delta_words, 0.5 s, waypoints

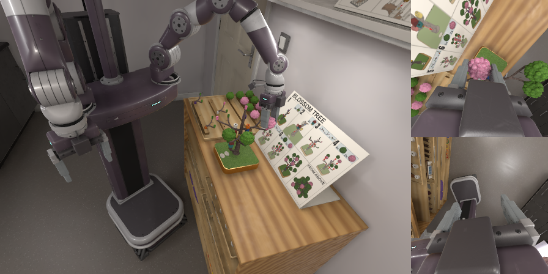R -282 432 374, 0 100 0, -71 0 -70, 94. L 281 478 672, 8 98 -19, -78 -6 -63, 49. Base. Camera 701, 4 65 76, 100 -6 0

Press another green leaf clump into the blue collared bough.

R right 0 L left 1 up 12 away 2 tipaway 0 open 15
